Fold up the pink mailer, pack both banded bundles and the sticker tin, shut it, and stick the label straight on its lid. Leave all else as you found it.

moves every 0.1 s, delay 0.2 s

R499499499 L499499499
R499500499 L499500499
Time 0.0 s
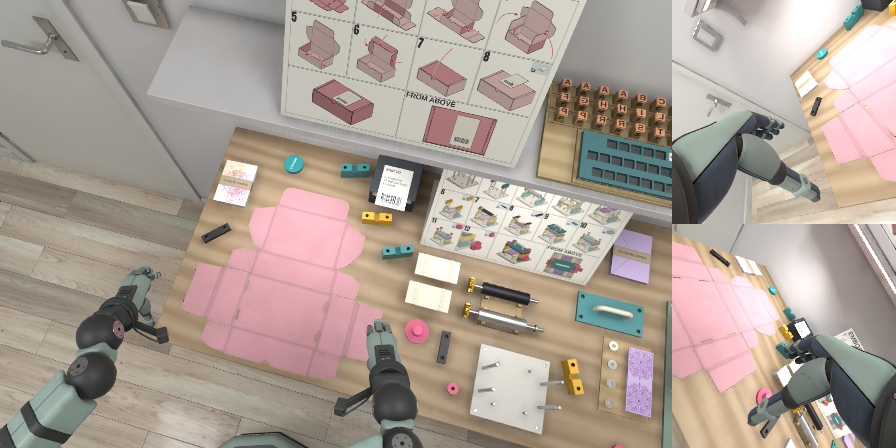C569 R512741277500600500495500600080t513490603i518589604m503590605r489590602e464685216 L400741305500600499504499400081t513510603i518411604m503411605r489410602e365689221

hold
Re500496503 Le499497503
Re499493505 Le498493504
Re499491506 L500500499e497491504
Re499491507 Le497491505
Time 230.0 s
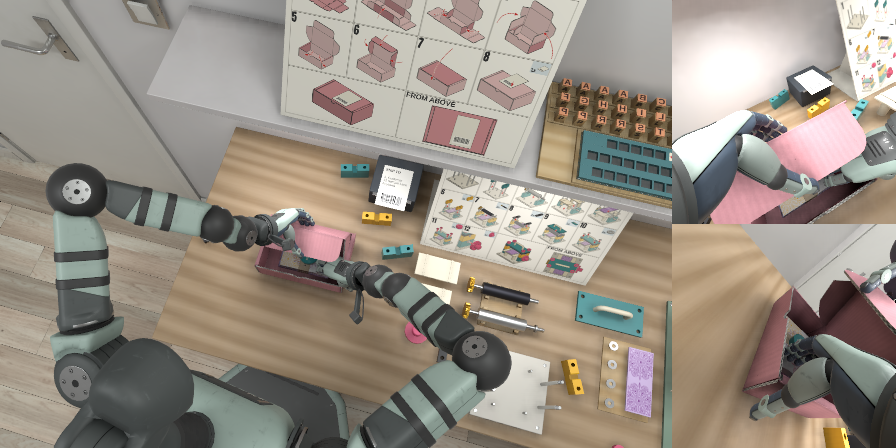C569 R493789327496600505416494554077t513494605i517585605m504583606r490585602e551700270 L475759343545585474475484404071t515506604i518422605m503422605r490420602e390675335

Rm500498502 L499503502t498489502i500505501m500503501
Lm500503500
Rm500499502
Lm500503500r500502500
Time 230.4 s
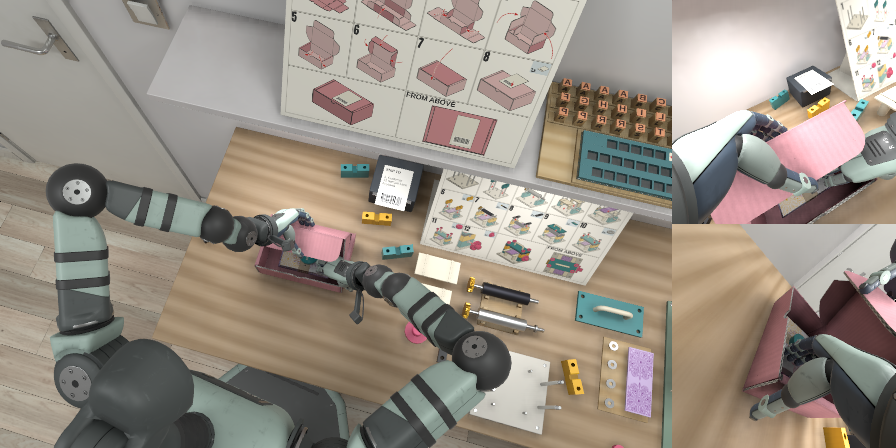C569 R493789327497600505416495554077t513494605i517585605m504583605r490585602e551700270 L475759343545586474475485404067t514503605i518425606m503422605r490420602e390675335

hold
Rm500500503 Lt499494500i500501500r500503500
L500503502501500500500
L501504503503500499500
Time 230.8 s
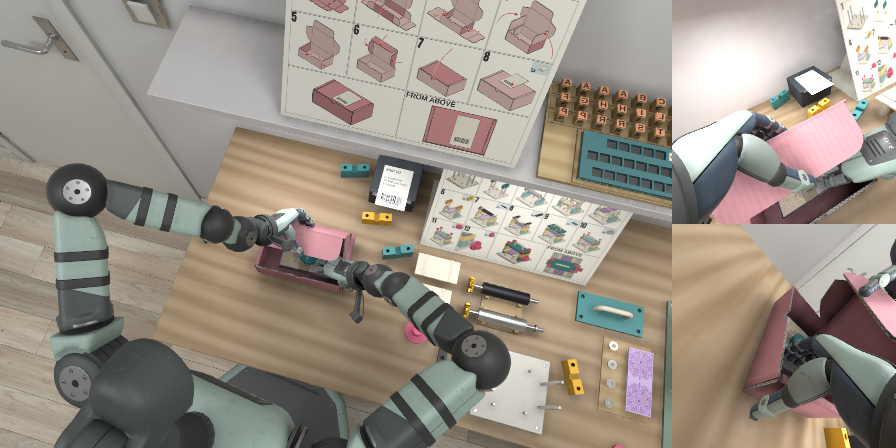C569 R493789327497600504416495554077t513494605i517585605m504583605r490585602e551700270 L475759343545586475475485404064t514501605i518426606m503423605r490420602e390675335

L501505503505500499500i500502500m500503500r499503501
Rm500501502 L501504502506500499500t499493501
L500503501507500499500m500503500
Rm499501502 L500502500507500498500r500501500
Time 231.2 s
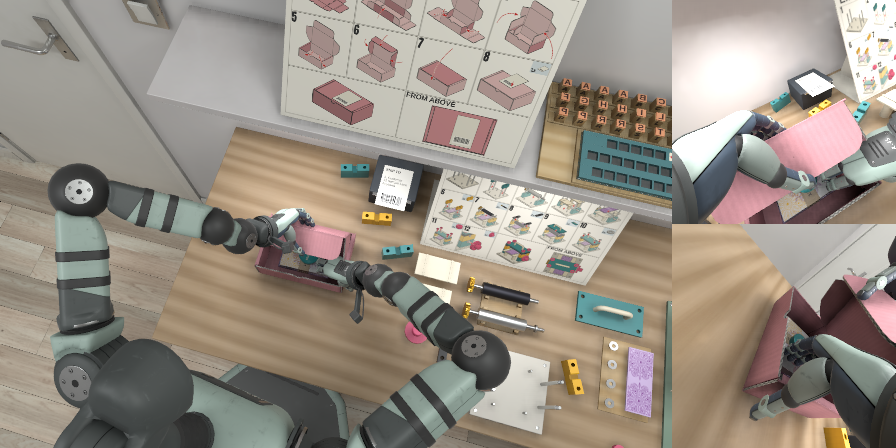C569 R493789327497600504416495554077t513494605i517585605m504583605r490585602e551699270 L475760343546586479474490404061t514500605i518427606m503424605r490422602e391675335

R504508493497500499500m499502502 L500502501505500499500t500495500
R507497487501500505500e514504481 Lm500502500
R511487484504501509500e521505468 L500501501501500500500i500501500
R514478486507502512500e522505461 Lt500496500i500502500m500503500
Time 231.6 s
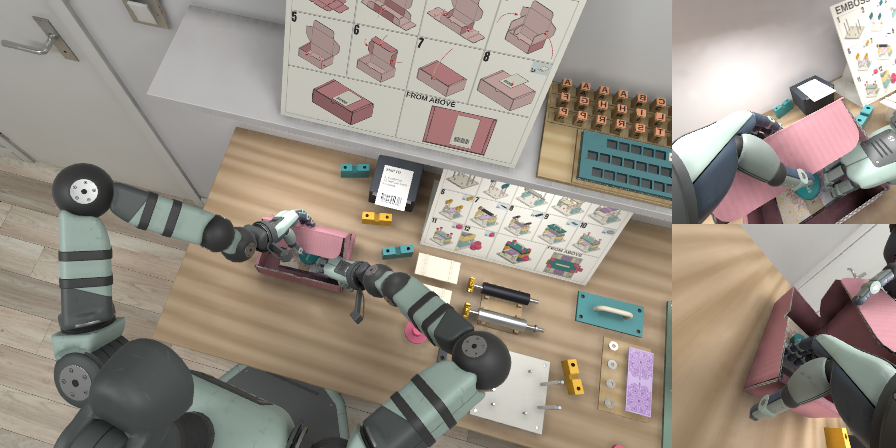C569 R493789326494600504416493554079t513494605i517585605m503587606r490585602e554701266 L475760343548587486474498403057t514497605i518428606m503426605r489423602e392676335

R518478486508503512500m501499499 Lt499495500
R521480486507506511500m501499498 Li500503500m500504500
R525482486505508508500
R530483485504511505500m500500499 Lt500495500i500503499
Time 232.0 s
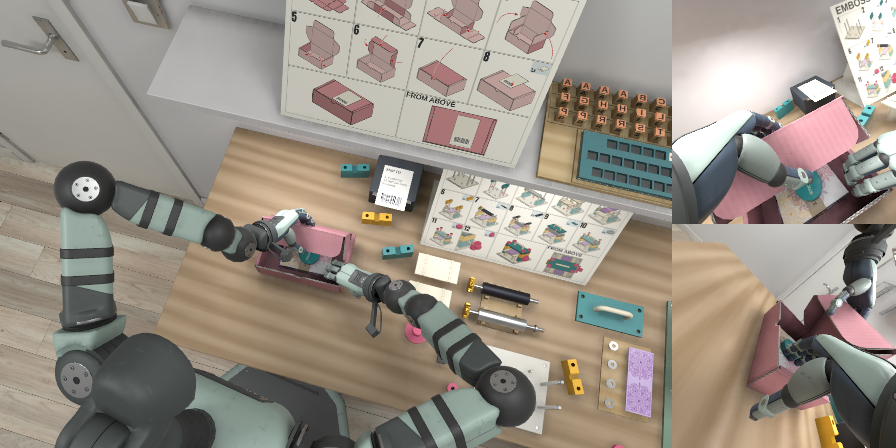C569 R500781320478596515421473555078t513494605i517585605m503585607r490585602e562703249 L475760344548587486474499403055t514495605i518429606m503426605r489423602e392675335

R531488497504507501500 L499502499501499500500
R528497520505499497500 L499503497503499499500m500504500
R525504539506492493500 L499504496504500499500t500494500i500503500m500505499
R522507546506489492500 L498505497505500499500
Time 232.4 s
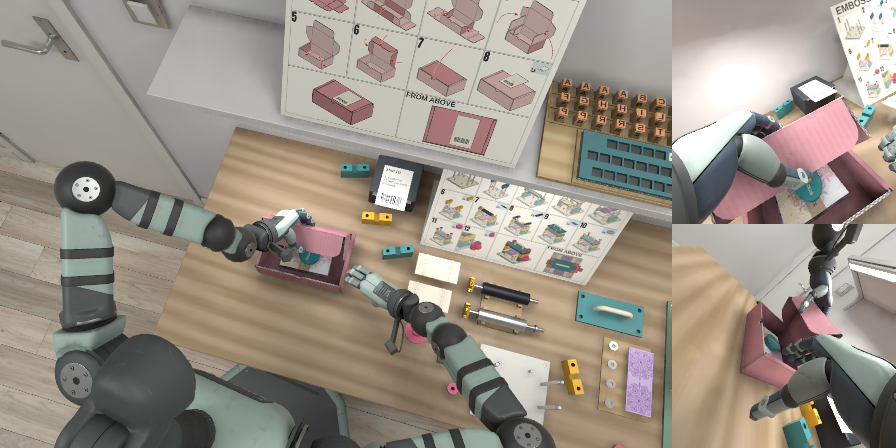C569 R512775317475594524429465561078t513494605i517585605m504585605r490585602e564702238 L475760343548587487475500403054t514495605i518430605m503427606r489423602e393676335

R520507547505489493500 L497505496505500499500
R514508547501490493500 L497505495505500499500
R508508548499492492500 L498505494505500499500
R504508550497492492500 L498505495504500499500
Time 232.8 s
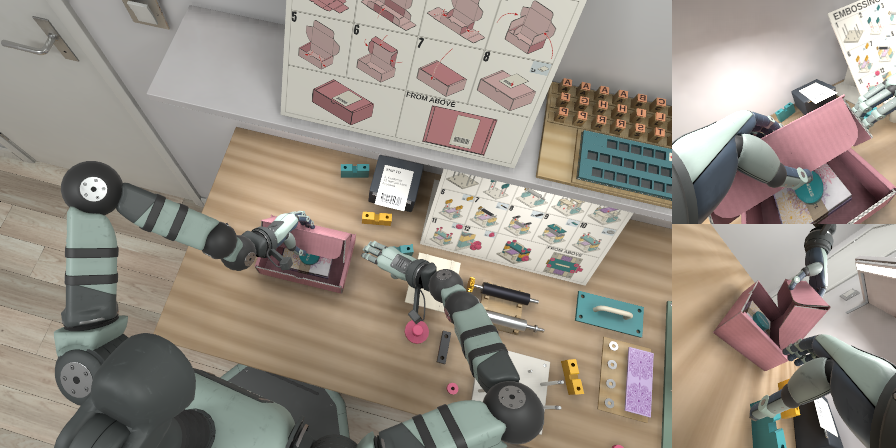C569 R522778336481594527417469547078t513494605i517585605m504585605r490585602e558702258 L475761342550586493475507404052t514494605i518431605m503429605r489423602e395677336

R493510543497493492500 L497505495504500499500
R477511532498493493500 L498505495504500499500
R464512521498493493500 L498506495505500499500
R458512513498494493500 L498506495505500499500
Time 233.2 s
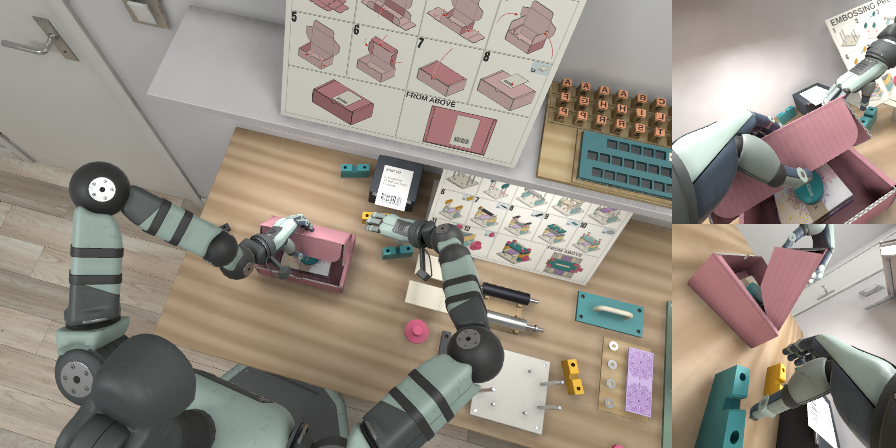C569 R522782355488597521409481538078t513494605i517585605m504585605r490585602e545706278 L475763341552586499475514404052t514494605i518431605m504429605r489423602e398678336

R462510504499494495500 L498506495504500499500
R472508493500492497500e490502509 L498506495504500499500
R484504490500493498500e497502503 L498505496503500500500t501494500
R494501493 L499504497
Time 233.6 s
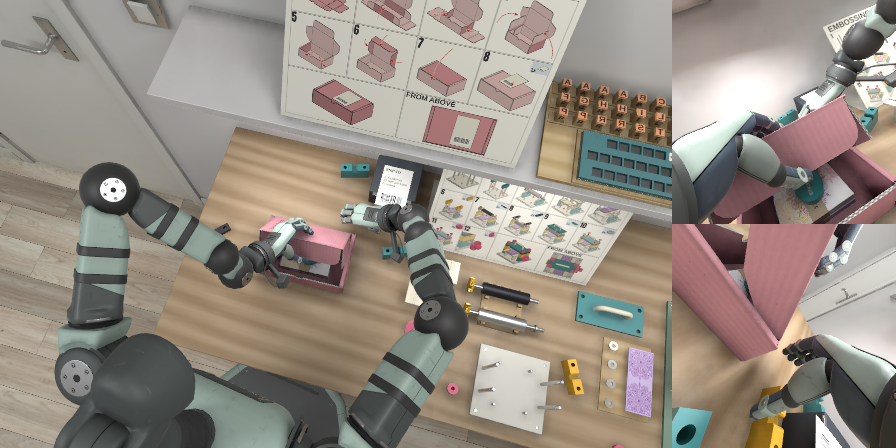C569 R506787360494598518405489528078t513494605i517585605m504585605r490585602e536706286 L474764340554584505475521406052t514494605i518431605m504429605r489423602e401680337

hold
L499502499500499500500
hold
Lt500495500
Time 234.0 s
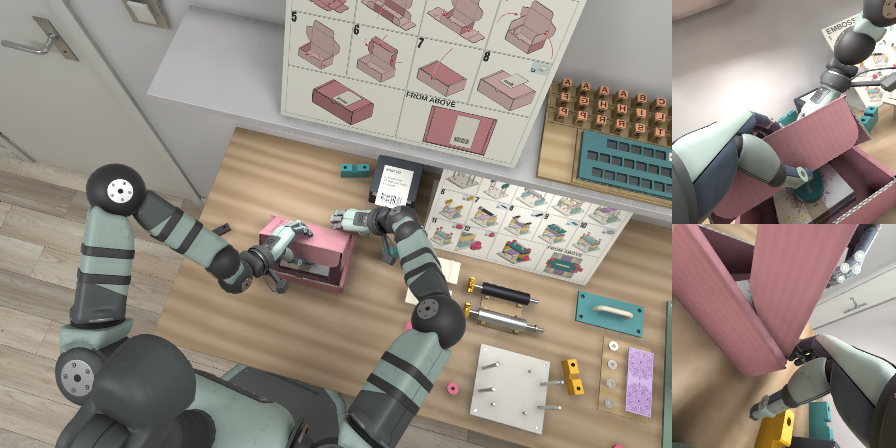C569 R504788358494598517403490524078t513494605i517585605m504585605r490585602e536706286 L474765339554584507475524406051t515494605i518431605m504429605r489423602e402681337

Li500502500
hold
R499499499
R498498498
R498498497
hold
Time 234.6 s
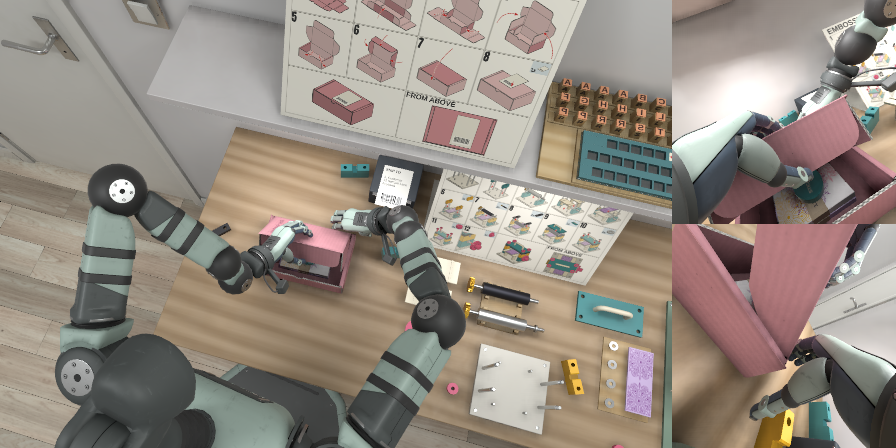C569 R504788358494598517403490524078t513494605i517585605m504585605r490585602e536706286 L474765339554584507475524406051t515494605i518431605m504429605r489423602e402681337

hold
hold
L498507495506500499500e510517506
L498513490512499498500e509552513
L498516488512500497500t499495500e500569516
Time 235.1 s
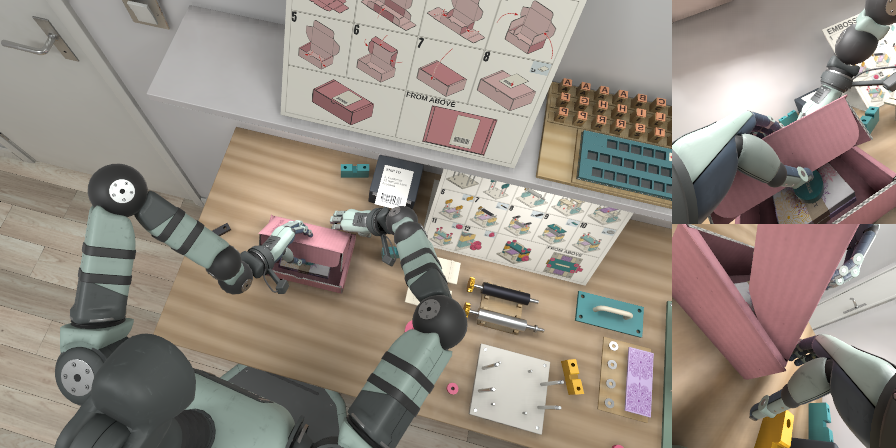C569 R503788358494598517403490524078t513494605i517585605m504585605r490585602e537706285 L474765339554584508476525406051t515494605i518431605m504429605r489423602e403683338

R499500500 L498518490510500497500e497562508
L497518491507499499500e503536502
L498518491503499500500e512516499
L499513494m499505500e514504498
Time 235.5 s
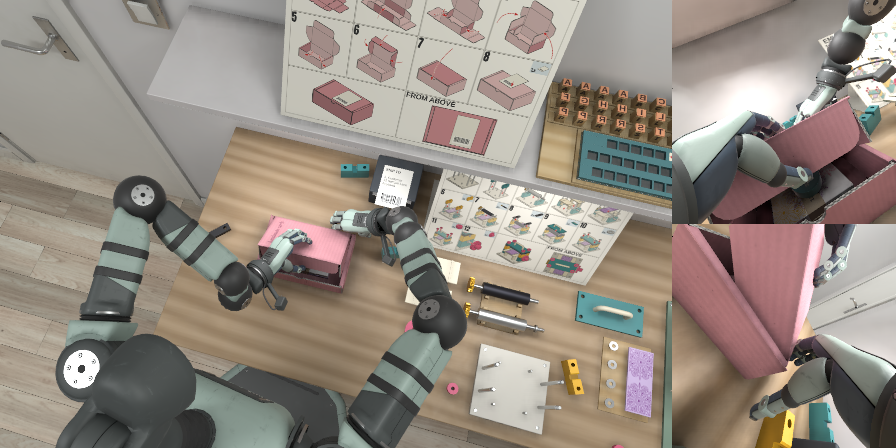C569 R503788358494598517403490524078t513494605i517585605m504585605r490585602e537706285 L473772335558579521477541412051t514494605i518432605m504428604r489423602e403707342

Lt499494500m499503501e508501499
L500502499
Ri501500501
hold
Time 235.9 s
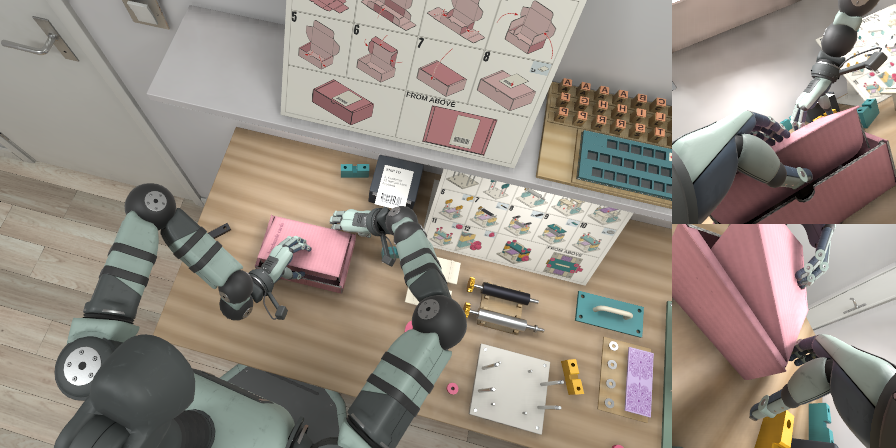C569 R503788358494598517403490524078t513494605i517585605m504585605r490585602e536706286 L473775334558578523477543412051t514494605i518433605m504428605r489423602e405709341

hold
R504489502 L500500496494499503500t500495500
R508479503i500499500 L500499493490499506500t500498500m500502500
R509480501500501500500 L501499491490500505500t501500500m500501500
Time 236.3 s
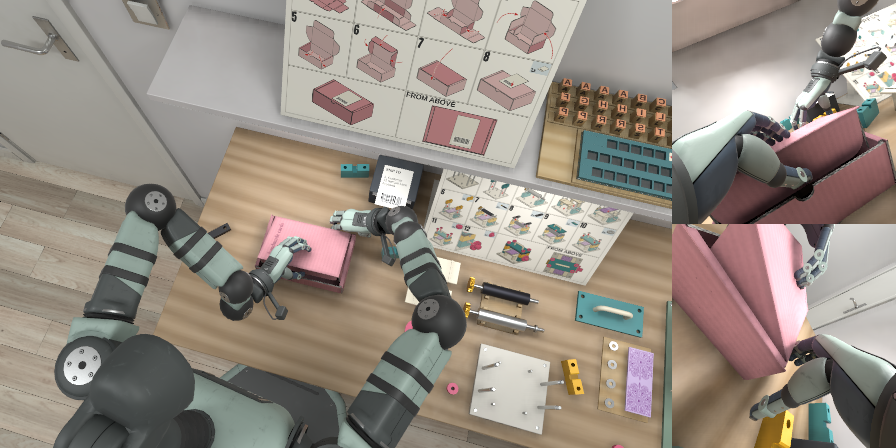C569 R503787358494598517403490524078t513494605i518585606m504585605r490585602e536705286 L473776334557579523477542412051t513493605i518433605m504427605r489423602e402711342

R507488496500502501500 L499499493493500504500t500501500i500499500m501502500r500501500e461551489
R507492494500502501500 L502497491495500503500i500498500m500502500r500501500e465561481
R508492494500503500500 L503497492495500503500t500501500m500501500r500499500e471568470
R508491493500504500500 L499498496495500503500t500503500i500497500m500499500r500498500e476568460
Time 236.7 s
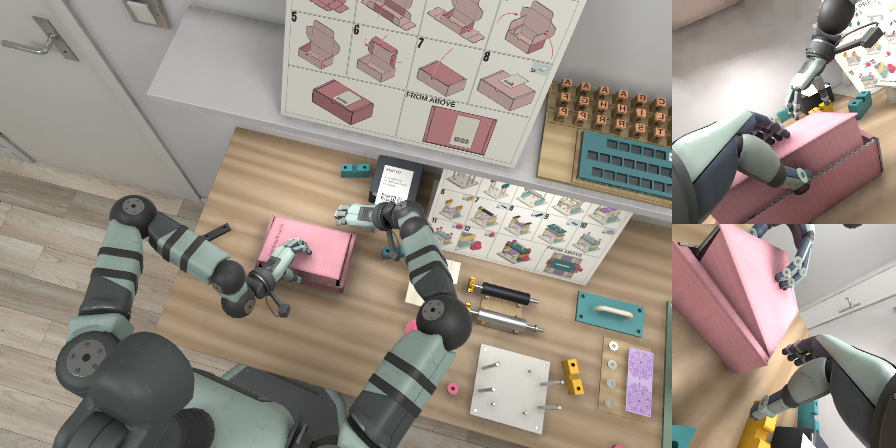C569 R507781358494598517404489526078t513494605i518584606m504585605r490585602e539701283 L473776331551585514476530408054t513494605i518433605m504424606r490421602e386733337

R512490489500505501500 L495502499494499503500t500506500i500493500m500495499r500494500e481568449
R516487487501506501500 L495505497492499503500t500510500i500487500m499491499r500490500e492565440
R518486485501508501500 L496508496492500503500t500511499i500486500m498487499r500489499e502551443
R519485484500509501500 L496510496493500502500t499509499i500488499m498487499r499488497e506534455
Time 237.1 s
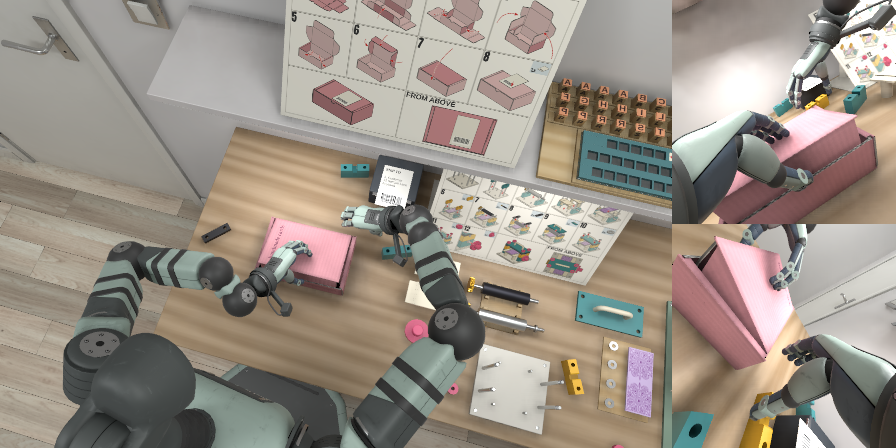C569 R512777355494598518406488532078t513494605i518584606m504585605r490585602e545697277 L473776329548588507475521405062t513498605i518427605m505421605r490417602e378762317

R519485484500508502500 L497511497494499502500t499504499m498490499r499490497e507523468
R518486485500508502500 L498511497495499502500e508517473
R512490491 L498508498497500501500m499498500r499497499e505509484
R504496496500502500500 Lm499501501e502503494
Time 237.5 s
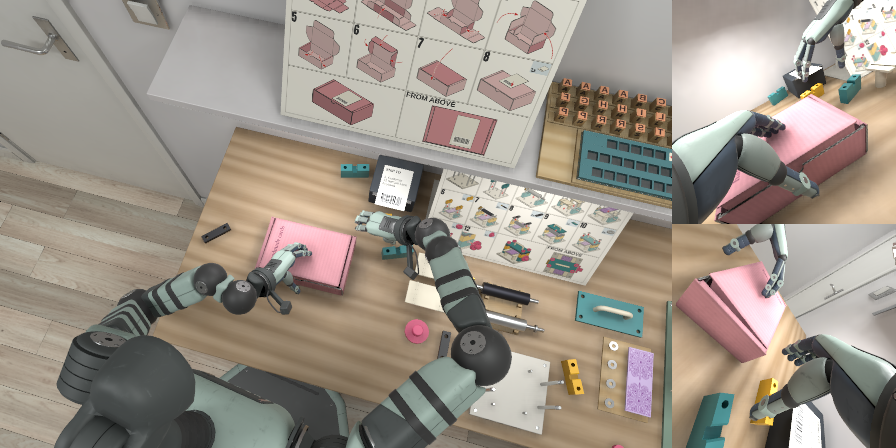C569 R520771348494598520411486543078t513494605i518584606m504585605r490585602e552693267 L472779327545589499475511404081t512509604i518413605m503406604r490402599e381773301

L498503501499500500500m499504502e501501498
Lm499506502r499502501e501500499
Lm498506502r499503501
Lm498507502r499504501
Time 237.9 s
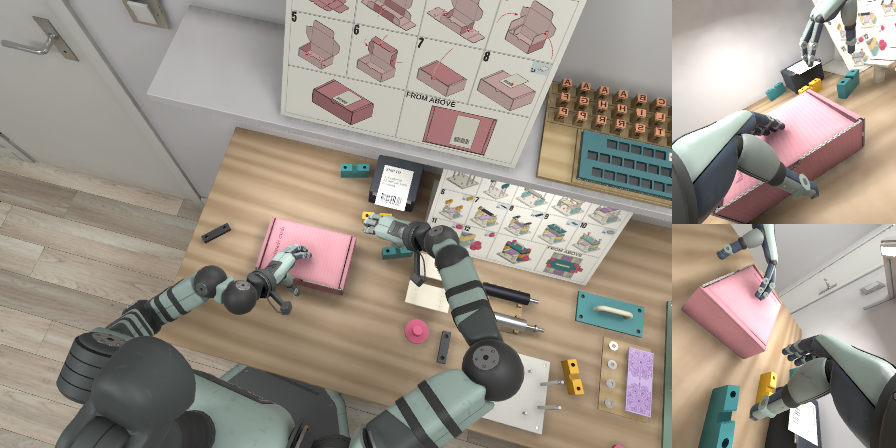C569 R522769346494598520412486546078t513494605i518584606m504585605r490585602e553693265 L471780327545589498475510404081t512508604i518413605m504405604r489401599e381774299

L500502499m498508502r499505501e501501496
L501496500500500501500m497509502r499506502e499505486
L500489501501501501500m498510501r500506502e502510477
L498484502502501501500m499504500r501503501e507510477
